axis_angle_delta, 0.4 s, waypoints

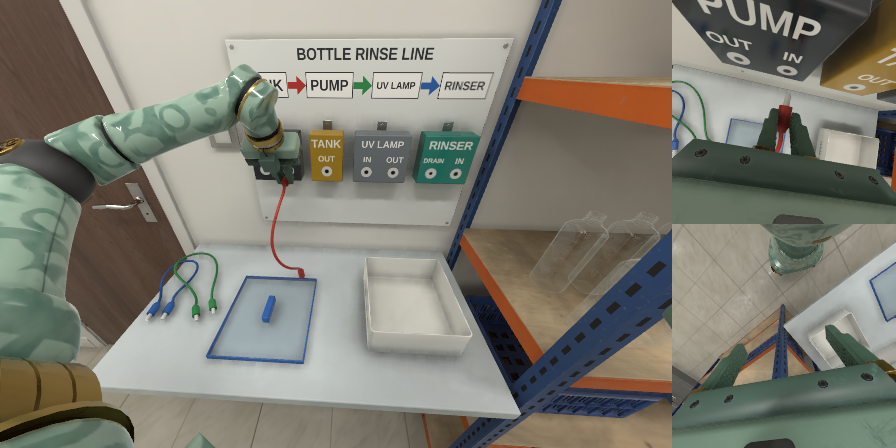R 309 -160 1274, 0 0 -100, 0 100 0, 110. L 542 401 1167, 47 18 -87, 42 -91 4, 17. Base. Head 29 34. Camera 144 42 1390, 72 39 -57, 48 -88 0

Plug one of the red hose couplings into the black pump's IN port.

right position: 0.1 0.0 0.0
left position: 2.2 1.8 0.3; rotation: -0.44 0.42 0.79 0.1; gripper: 0.0
base: 0.0 0.0 0.0
head: -0.1 0.0
